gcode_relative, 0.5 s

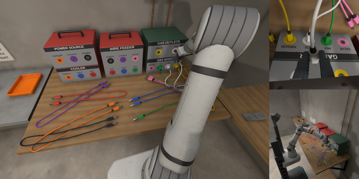R 600 -312 180, 51 7 -86, -13 99 0, 18. Base. Head -15 47. Camera 1 130 624, 66 -17 -73, -25 -97 0

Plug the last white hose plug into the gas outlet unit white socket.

G91 G1 X30.5 Y-19.9 Z5.2 A0.4 B0.2 C-9.2 S0.0
